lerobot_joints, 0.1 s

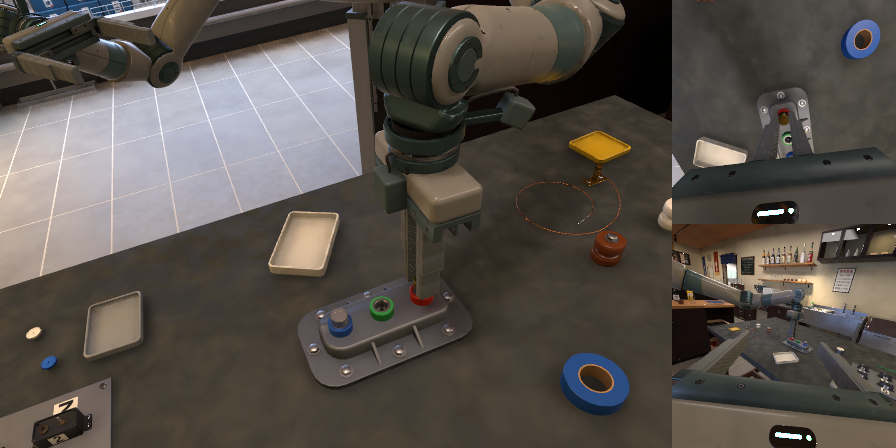R joints 40 26 -9 90 -68 83 -52, 648 -135 245, 4 100 -7, 100 -4 -3, 128. L joints 67 34 -47 64 -121 106 155, 744 387 63, 0 0 -100, 69 73 0, 19. Torso joints 704. Camera 1088 509 465, -63 -42 -65, -47 88 -11
{"right_j1.pos": 40.0, "right_j2.pos": 26.2, "right_j3.pos": -8.8, "right_j4.pos": 90.1, "right_j5.pos": -68.2, "right_j6.pos": 82.6, "right_j7.pos": -51.9, "right_grip.pos": 100, "left_j1.pos": 67.1, "left_j2.pos": 34.4, "left_j3.pos": -46.8, "left_j4.pos": 64.2, "left_j5.pos": -121.0, "left_j6.pos": 105.9, "left_j7.pos": 154.6, "left_grip.pos": 15, "t1.pos": 703.7}

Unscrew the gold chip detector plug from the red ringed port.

{"right_j1.pos": 39.9, "right_j2.pos": 26.2, "right_j3.pos": -8.8, "right_j4.pos": 90.2, "right_j5.pos": -68.2, "right_j6.pos": 82.6, "right_j7.pos": -51.9, "right_grip.pos": 100, "left_j1.pos": 67.2, "left_j2.pos": 34.5, "left_j3.pos": -46.8, "left_j4.pos": 64.3, "left_j5.pos": -121.0, "left_j6.pos": 106.2, "left_j7.pos": 154.5, "left_grip.pos": 0, "t1.pos": 703.9}
